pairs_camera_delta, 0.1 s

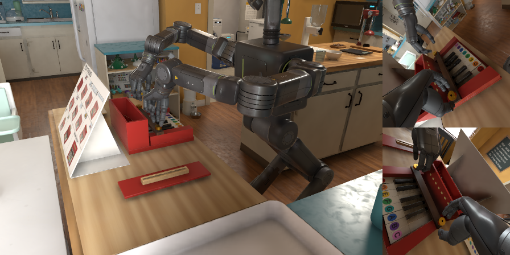R -207 -136 1290, -5 88 47, -52 38 -77, 34, tips 15 22 124, 23 71 125, 6 71 125, -10 40 66, -21 39 60. L -120 -26 1102, -9 95 29, 46 30 -84, 34, tips 15 -23 124, 23 -72 125, 6 -71 126, -10 -40 66, -22 -39 60. Base. Camera 1416, 1 -91 -42

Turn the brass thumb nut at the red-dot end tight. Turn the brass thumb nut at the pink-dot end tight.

R: position x=+0 y=+0 z=+1 rotation rx=+0.6 ry=-14.2 rz=-6.2 grip=+1 thumb thumb_x=+0 thumb_y=+0 thumb_z=+0 index index_x=+0 index_y=+1 index_z=+0 middle middle_x=-1 middle_y=+1 middle_z=-1 ring ring_x=+0 ring_y=+0 ring_z=+0 little little_x=+0 little_y=+0 little_z=+0 | L: position x=+0 y=+0 z=+0 grip=+1 thumb thumb_x=+0 thumb_y=-1 thumb_z=+0 index index_x=+0 index_y=+0 index_z=+0 little little_x=+0 little_y=+0 little_z=+0 | base forward=+0 left=+0 turn_left=+0.0
